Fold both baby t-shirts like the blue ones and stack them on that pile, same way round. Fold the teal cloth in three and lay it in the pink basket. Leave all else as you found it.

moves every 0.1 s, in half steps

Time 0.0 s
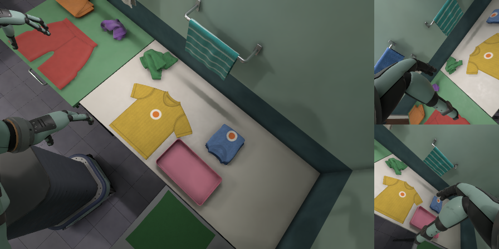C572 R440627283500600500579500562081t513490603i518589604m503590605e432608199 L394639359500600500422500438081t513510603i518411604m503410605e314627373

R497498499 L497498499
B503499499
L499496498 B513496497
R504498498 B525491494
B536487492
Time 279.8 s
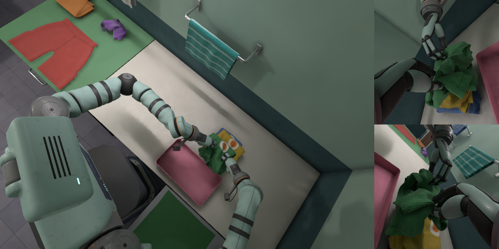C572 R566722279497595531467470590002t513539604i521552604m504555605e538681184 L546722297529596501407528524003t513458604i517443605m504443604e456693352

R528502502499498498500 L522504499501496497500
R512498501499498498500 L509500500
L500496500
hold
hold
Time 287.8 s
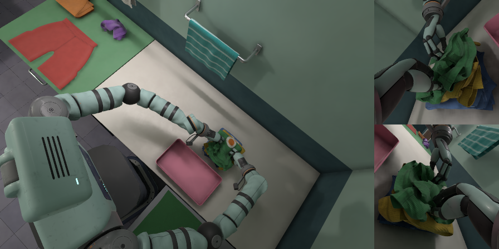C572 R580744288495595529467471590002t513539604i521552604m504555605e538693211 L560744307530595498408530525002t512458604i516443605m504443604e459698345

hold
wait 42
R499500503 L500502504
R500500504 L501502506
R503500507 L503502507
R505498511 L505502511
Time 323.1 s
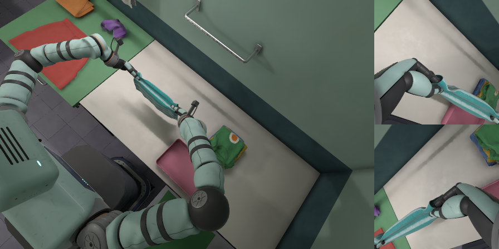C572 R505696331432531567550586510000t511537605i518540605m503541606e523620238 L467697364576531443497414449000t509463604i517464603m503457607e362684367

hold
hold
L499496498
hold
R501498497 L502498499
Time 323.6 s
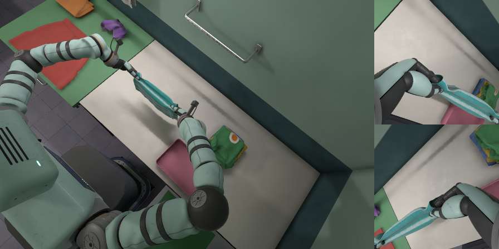C572 R505696331433531567550586510000t511537605i518540605m503541606e523619239 L467697364576531443497414449000t509463604i517464603m503457607e362685367

L502498499
hold
hold
hold
hold
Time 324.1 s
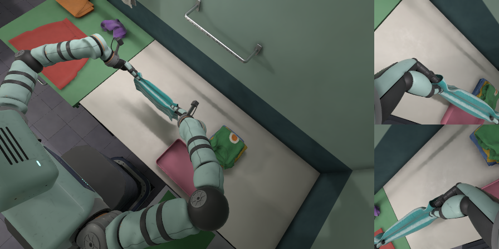C572 R505696331433531567550586510000t511537605i518540605m503541606e523619239 L467697364576531443497414449000t509463604i517464603m503457607e362685367

hold
hold
hold
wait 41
R499498498 L499498498
R499510498 L499510498
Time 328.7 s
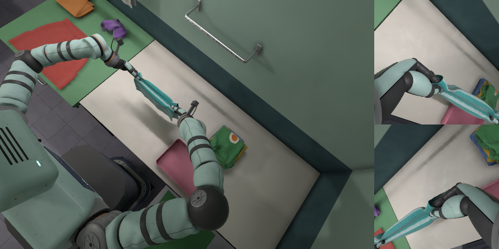C572 R505697331433531567550586510000t511537605i518540605m503541606e523619239 L467697364576531443497414449000t509463604i517464603m503457607e362685367

R500524496e514528507 L499524498
R501538497e518536509 L499538498
R502546499e518540514 L500546500
R508544507e518546516 L507544510
R517538518e517550518 L517538518
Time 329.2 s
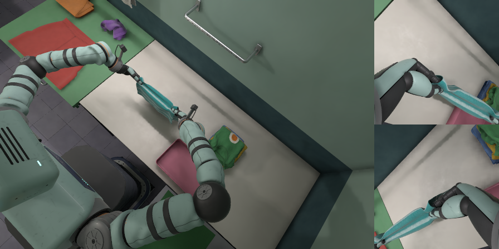C572 R506707332433531567550586510000t511537605i518540605m503541606e527628242 L468708365576531443497414449000t509463604i517464603m503457607e363691365

R525532526e520558515 L524532528
R530526530 L529526533
R531524532 L531524532
R531526532e512564516 L529526533
R531524534 L530522535
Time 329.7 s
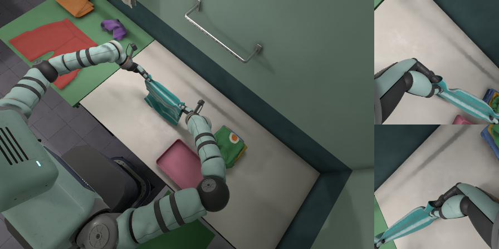C572 R515717342432531567550586510000t511537605i518540605m503541606e531644246 L477717375576531443497414450000t509463604i517464603m503457607e372695364

R532522536 L530522537
R530520537e499560522 L530520537
R530520535e498566523 L529522533
R531522532e494566525 L529522533
R531524532 L530524535
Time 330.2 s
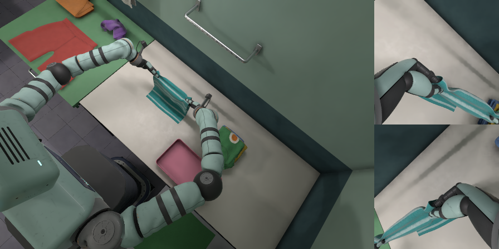C572 R523723352432531567550586510000t511537605i518540605m503541606e531660252 L485724384576530443497414450000t509463604i517464603m503457607e384697363

R529524533 L530524535
R530524535e474562539 L529522533
R529524533e465568543 L527524534
R528524531e457562549 L527524534
R522518523e454548548 L521518526
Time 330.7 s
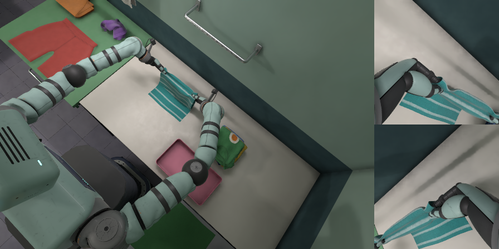C572 R532731362432531567549586510000t511537605i518540605m503541606e523676262 L494732395576530442496414450000t509463604i517464603m503457607e402693359

R513512514e461532540 L513512514
R506504504
L498496496
hold
hold
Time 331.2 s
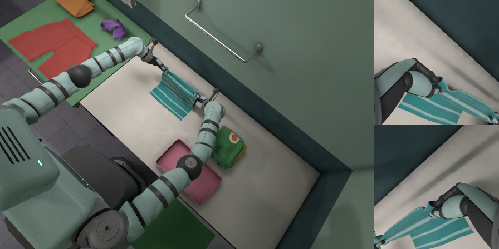C572 R534733364433531567550586510000t511537605i518540605m503541606e519679267 L496734397576531443497414449000t509463604i517464603m503457607e408690357

L496496497
hold
hold
hold
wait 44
R490498489501500497500 L489498490502500499500
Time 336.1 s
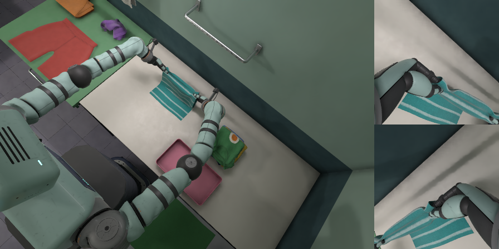C572 R534733364433531567550586510000t511537605i518540605m503541606e519679267 L496734397576531443497414449000t509463604i517464603m503457607e408690357

R484502481505500496500 L482502480505502497500
R478506473506498493500 L476506472508502494500
R473508466507496492500 L472508469510504493500
R470510465508494489500 L469510468510506493500
R472512464507494488500 L469510468513506494500
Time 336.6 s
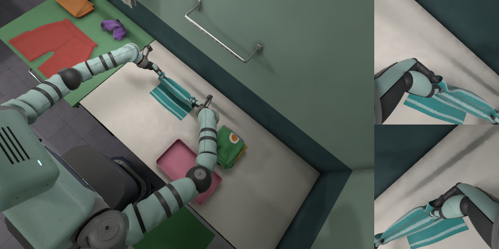C572 R528736358433532567556581516000t511537605i518540605m503541606e527677255 L490737390576532444492418443000t509463604i517464603m503457607e393700359

R473512466509494487500 L471512467514506493500
R472512469509492487500 L471512467514508491500
R472514469508492485500 L472514469516508492500
R474516468509492482500 L473516471518508491500
R476520472511492481500e503474505 L474520473518508491500
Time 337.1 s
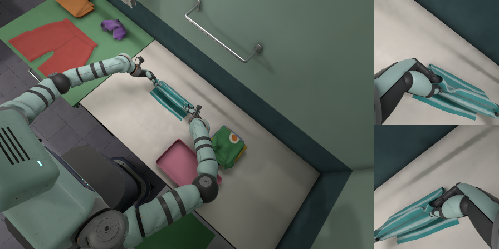C572 R522740350434535566564572526000t511537605i518540605m503541606e531673249 L484741383575535444484428433000t509463604i517465603m503457607e379708357

R468524475512492483500 L476522473518508491500
R470526474510492484500 L478524477520506491500
R481522474510494480500 L479526479520506491500i497518488
R486526476511496477500 L481528478523506492500
R485528478511496477500e481510525 L483528477524506491500m501518489
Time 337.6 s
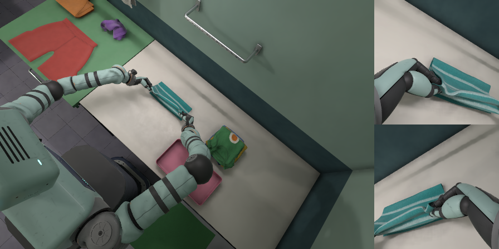C572 R515749343436539566574555539000t510538605i518540605m503541606e523659264 L478749376575540447473445421000t506462603i517466602m503456608e370716351

R489522481509496482500e494520510 L487522482519506493500
R493516486507496486500e497518504 L492514488513504494500
L495508494507502497500
hold
hold
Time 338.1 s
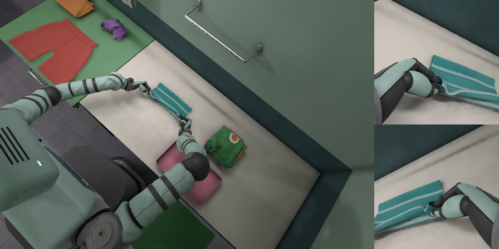C572 R513753341439543567578545543000t510538605i518539605m503541606e522661266 L476754373575542449468456416000t506462603i517466602m504456608e367719348

R500498496
hold
Rt508536478 Li497517489
Rt506528485i498484491m502490493 L498496501t509475486i498510493m501513491
R503496496t504508495i499499498m501502497e508508489 L496494502t507494497i500495501m500501497
R504496494t502491500i500512502m500511500e512510483 L495494503501500502500t507509501i501487502m500491499
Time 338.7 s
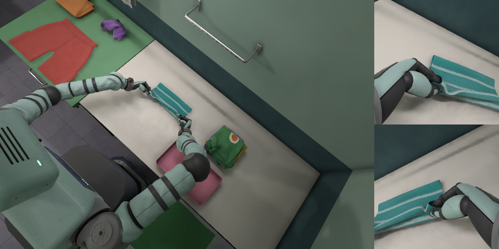C572 R513753341439543567578545543000t510538604i518541604m502544606e523662265 L476754373575542449468455416000t506462602i517465602m502453608e367719348

Rt503487500i501512501m501511500e512508483 Lt508513502i501482503m501491499
R506496493499500498500t504486501i500514501m502508499 L495494503t508514502i500480503m501494497
Rt502491500i500507499m501503499e509510487 L496496502t505510501i500486501m501498498
R501496497498498501500t500498500i500502500 L498496501t501503500i500496500
Ri500499500m500499500 L498496501501500502500t499499500i500502500m500501500
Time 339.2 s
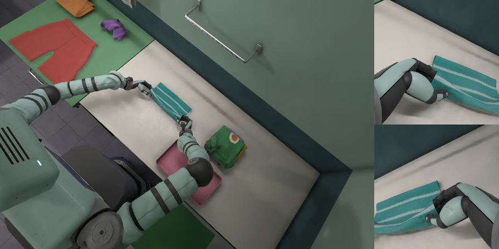C572 R514753340439544566578545543017t513524604i518554605m503553605e525663262 L475754374575543449468456416019t514476604i518444605m504447605e366718348

R501496497500500500500
Re502506495
hold
hold
hold
hold
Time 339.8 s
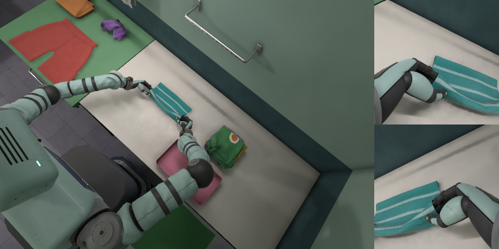C572 R515753340439544566578545543014t513526604i518553605m503553605e526664261 L475754375574544449469456416015t513474604i518447605m503447605e366718348

R505496491499500498500 L493494503500502500500
R513494485499498498500e513506481 L485494509501502502500
R519492480498496496500e521508466 L477494517504502505500
R524490476496496491500e520502466 L475490518509504505500
R517484481493490486500e512488479 L480482514514510507500
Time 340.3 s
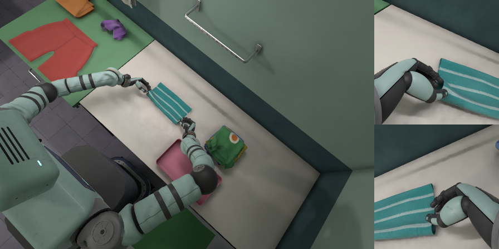C572 R519752336439548564579542544014t513526604i518553605m503553605e529663255 L470753378572547449468458415015t513474604i518447605m503447605e363716350

R510478489492484479500 L486476509519516511500
R504474494492480477500 L493474503521520512500
R498472496492478477500 L496472500522524509500
R496472495494476478500 L496472497521524508500
R496472495496476478500 L497472495521522508500
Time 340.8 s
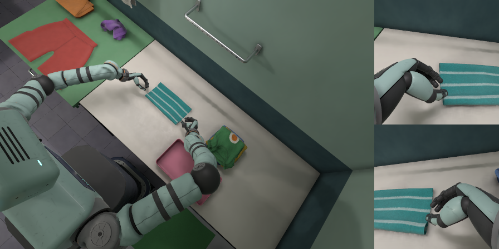C572 R520747334440564548577530557014t513526604i518553605m503553605e528653256 L468747379557564448455471416015t513474604i518447605m503447605e363709356

R496472495498476477500 L498472492521522508500
R496474495497478479500 L497472495520522506500
R495480498499484483500e497486499 L498478496517518503500
R495486498499488487500 L500482496512512501500
R498490496 L498490496505506502500
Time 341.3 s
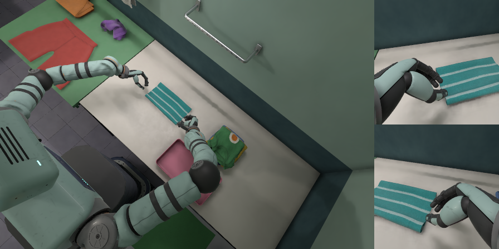C572 R520742333445575537571518569014t513526604i518553605m503553605e526647257 L467742379545574450442482420015t513474604i518447605m503447605e363704359

hold
hold
L499496498
R497496499
R488498503500496500500
R468504511496484500500
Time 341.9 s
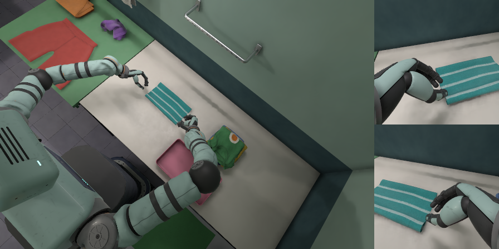C572 R519742333445576535569518571014t513526604i518553605m503553605e526647257 L467742378544575451441482421015t513474604i518447605m503447605e363704359

R443508520491472500500
R429510527487464495500
R432510534482462486500e495548518
R450506539482466475500e496560515
R484498545487476464500e496566511
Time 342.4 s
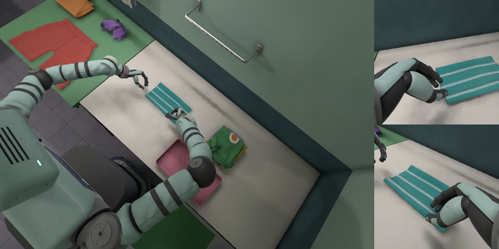C572 R503745341447584506546523586014t513526604i518553605m504553605e526658261 L467742379544575450441482421015t513474604i518447605m503447605e363704359

R520490548490490456500e494564510
R553482546495506452500e491562509
R573474538498520454500e490556507
R577468528501526460500e490546502
R569474514503524468500e493536503
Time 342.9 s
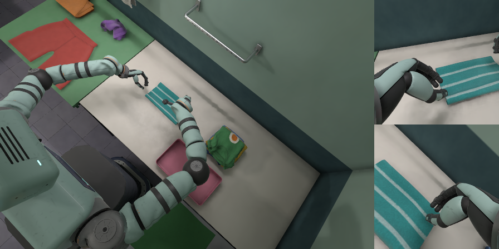C572 R517742352481598502557509582014t513526604i518553605m504553605e524673262 L467742379544575451441482421015t513474604i518447605m503447605e363704359

R544482504501516479500e495522503
R520490500502506490500e495512503
hold
hold
hold
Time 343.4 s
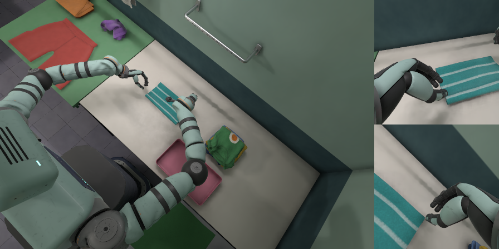C572 R526739354495600505565500576014t513526604i518553605m504553605e523675262 L467742378544575451441482421015t513474604i518447605m503447605e363704359

Rt500499500i500501500m500502500 L510496502506502504500t500502500i500498500m500498500
R499500498499502498500t500493500i500507500m500507500 L519496507513504509500t500507500i500493500m500492500
R500504500t500492500i500508500m500508500 L528494509518504514500t500508500i500492500
R500506500i500506500 L534496511521504517500
R500508500499500498500t500497500 L535498512524504518500
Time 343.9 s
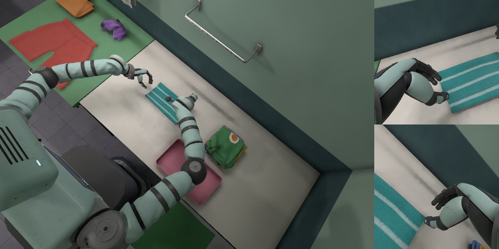C572 R526740355495600504566500575027t513520604i518559605m503559605e522676263 L472742381536583457440485421027t513480604i518441605m503441605e371702361

R500508500 L534500511524506518500t500501500
R500510500497500499500 L534500511524506518500
R500514500497500499500 L534500511524504518500
R499514503498500496500 L533502509524504518500
R499514503 L532504507524504518500
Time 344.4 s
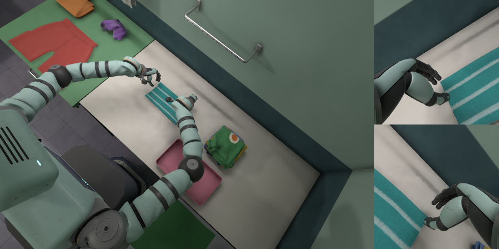C572 R526744356497600502566500575030t512518604i518560605m503561605e520678265 L481744386517596478438493422031t513482604i518439605m503440605e386699361

R499514503498500496500 L530508508523504516500
R499514503 L529514506523506516500
R499518503498500496500 L527524505523506516500
R498524501496500497500 L522530505520504515500
R497532499 L514536502512502507500
